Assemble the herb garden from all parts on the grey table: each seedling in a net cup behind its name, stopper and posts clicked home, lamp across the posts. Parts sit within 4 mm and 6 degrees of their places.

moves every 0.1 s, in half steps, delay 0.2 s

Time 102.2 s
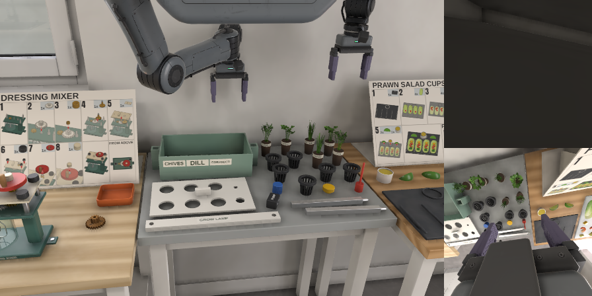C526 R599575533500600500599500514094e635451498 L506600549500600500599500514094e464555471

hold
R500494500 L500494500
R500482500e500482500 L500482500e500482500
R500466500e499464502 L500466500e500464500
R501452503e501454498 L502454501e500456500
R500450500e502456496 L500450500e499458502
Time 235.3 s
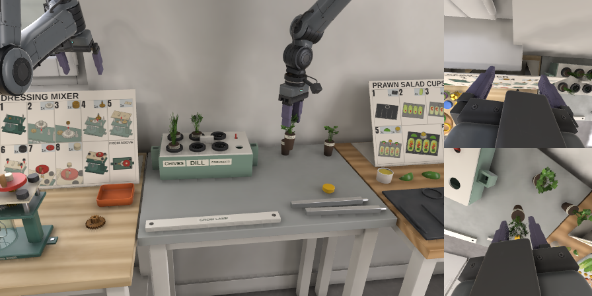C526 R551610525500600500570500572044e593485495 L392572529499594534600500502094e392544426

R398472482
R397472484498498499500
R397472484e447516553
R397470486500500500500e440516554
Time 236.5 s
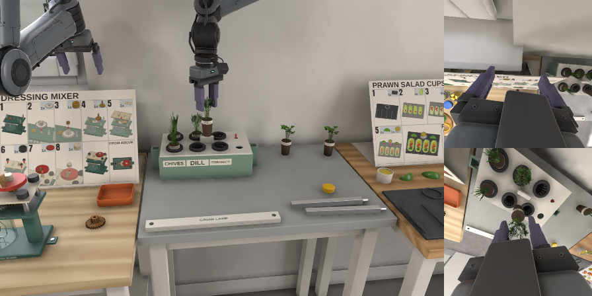C526 R485597516500600500569500572044e552498524 L392572529499594534600500502094e392544426

R487526499
R500514500
R502504501
hold
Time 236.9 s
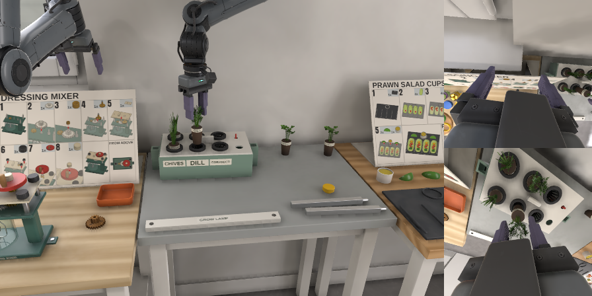C526 R481602515500600500569500572044e547502523 L392572529499594534600500502094e392544426

hold
R498514499
R498530499e493508497
R498538499
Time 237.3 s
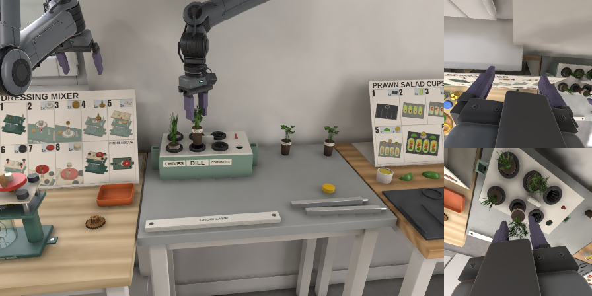C526 R481603515500600500569500572044e547503523 L392572529499594534600500502094e392544426

R500538500
R500534500
R500530500
R500524500
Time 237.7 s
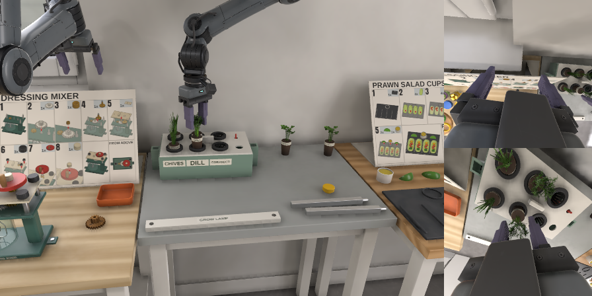C526 R480612515500600500569500572044e545506521 L392572529499594534600500502094e392543426

R500518500500500500515
R502510501
hold
R500500500
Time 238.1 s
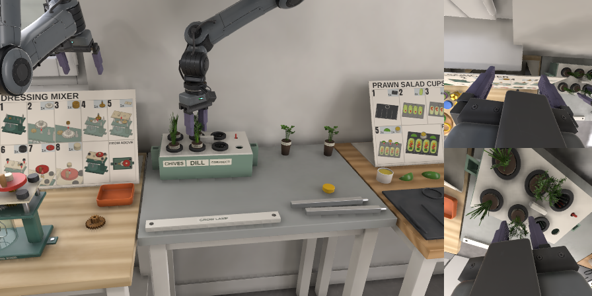C526 R480616515500600500569500572044e545508520 L392572529499594534600500502094e392543426

hold
hold
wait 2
R500482500
R500460500
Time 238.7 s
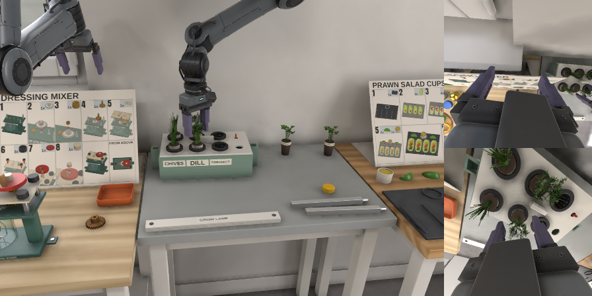C526 R480616515500600500569500572059e545508520 L392572529499594534600500502094e392543426

R505436502502502501500e518468515
R515420507502506501500e527456517
R539426520502510501500
R565448532502512501500
